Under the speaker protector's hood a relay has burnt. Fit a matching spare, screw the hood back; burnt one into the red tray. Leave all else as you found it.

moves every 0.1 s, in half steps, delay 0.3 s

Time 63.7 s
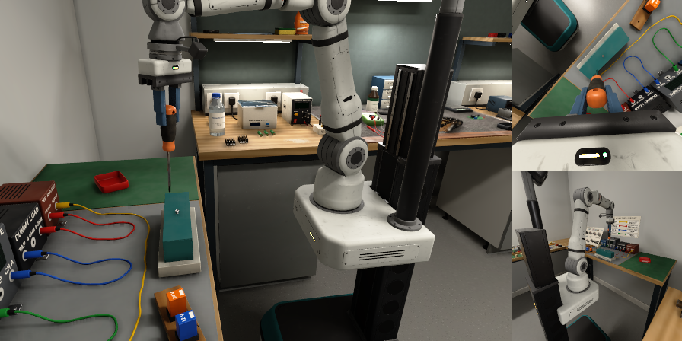C523 R452552432496600498453496412031e539488474

R453504617489572510500
R453508617486572510500
R453512617485570509500
R454520616483566508500
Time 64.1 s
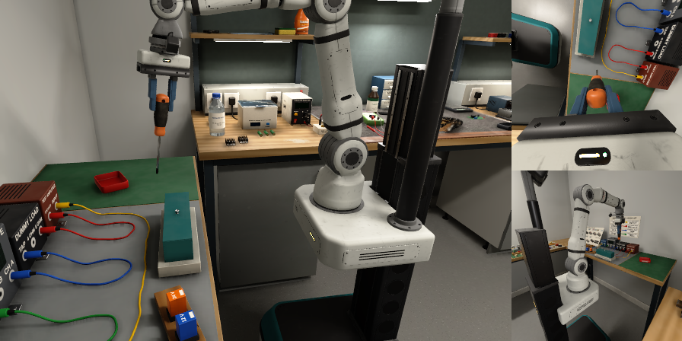C523 R442551459486599494410485458031e541487481

R453528613481564507500
R453532613480562506500
R453532613480560506500
R453532613478560508500
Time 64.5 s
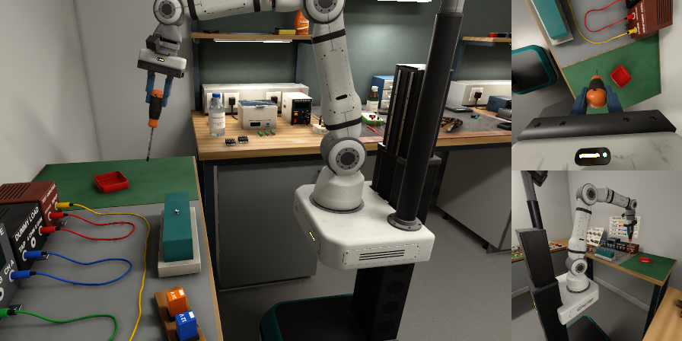C523 R432553483477597492403478508031e538488486

R453534613478562508500
R453534613478560508500
R453534613477560506500
R454536611475560505500
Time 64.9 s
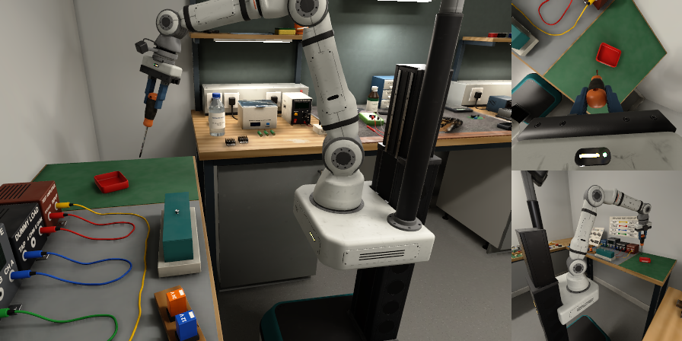C523 R424559503470595490415478547031e531490493

R455536607473558504500
R460536591476548504500
R470538569482536505500
R481540540491522503500
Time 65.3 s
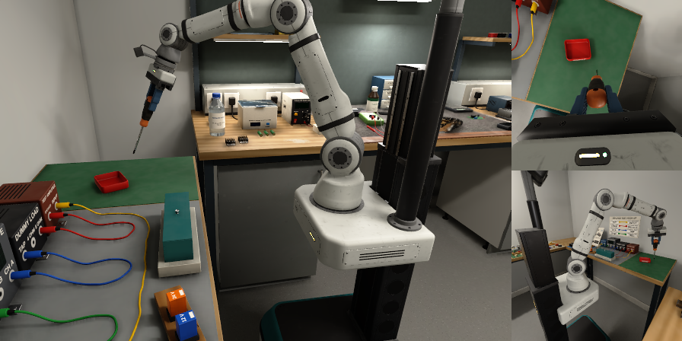C523 R413567529460591489449488585031e521495502

R488542518496510502500
R495546504
R503548502498500499500
R527546506499500497500
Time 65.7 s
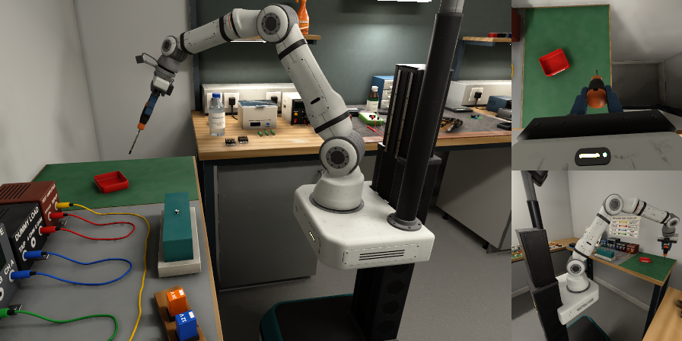C523 R406575544455589489474499597031e514501510

R547546512500500496500
R560550515502500494500
R558560514502500489500
R552568512503500488500
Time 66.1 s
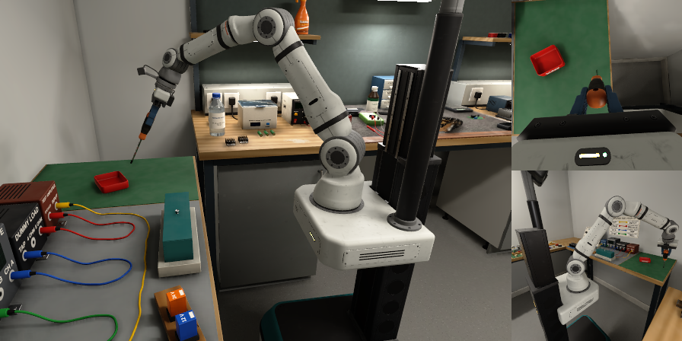C523 R407585545455588488475500597031e512503512

R547574512503500488500
R541578510503498488500
R535578508502498489500
R527576506502500489500
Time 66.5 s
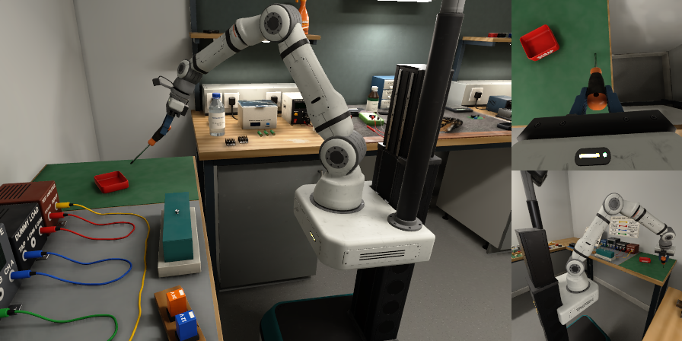C523 R418595548456589489476500597032e516501513

R521568501502500489500
R513558501
R509548501
R506534499501498491500
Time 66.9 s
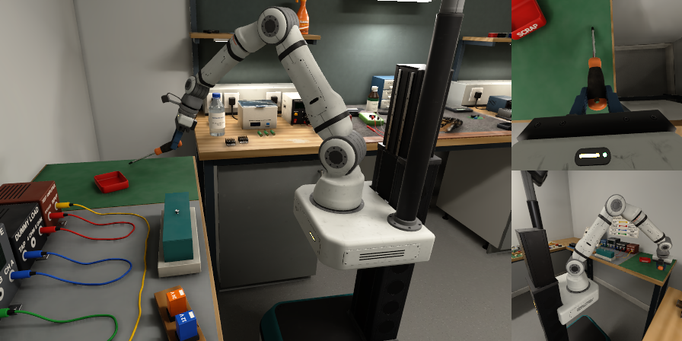C523 R425607550459591490475500597032e514503516

R504522498
hold
hold
hold
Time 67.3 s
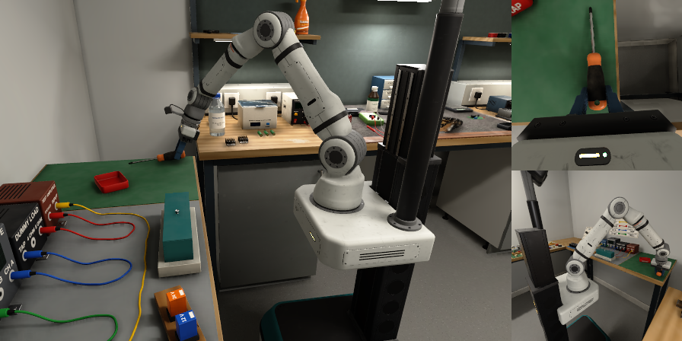C523 R427618551461592490476500597031e511505518

R500500500500500500500
hold
hold
hold
R500500500500500500525
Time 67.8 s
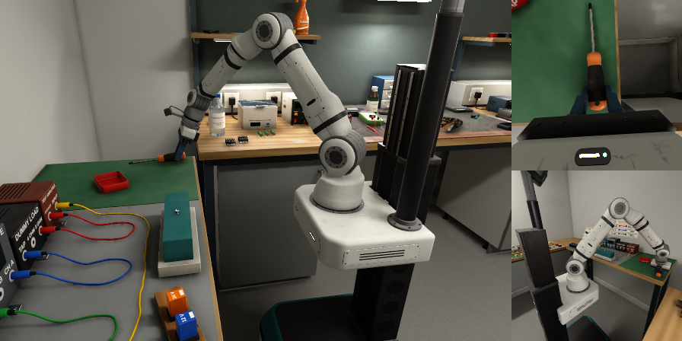C523 R428619551461592490476500597031e511506518

hold
hold
hold
hold
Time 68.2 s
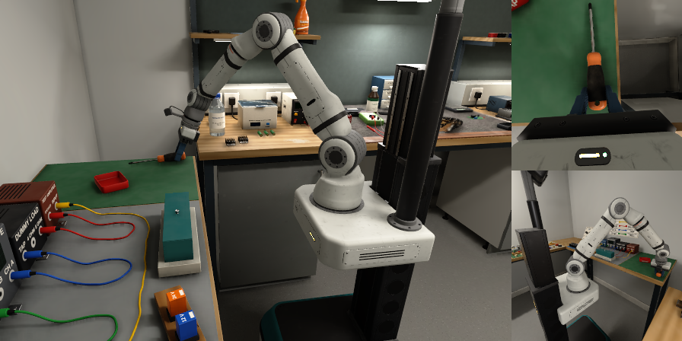C523 R428619551462592490476500597031e511506518

hold
hold
hold
R512476500500500496500
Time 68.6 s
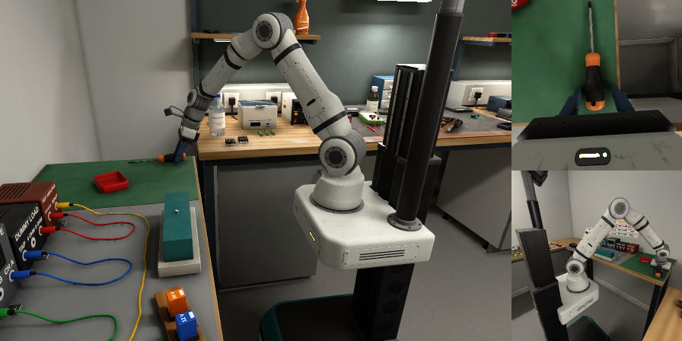C523 R428619551462592490476500597056e511506518

R522450500502502494526
R530430486500508496500
R530426465499516497500
R526430431498528496500
R521438404499538494500
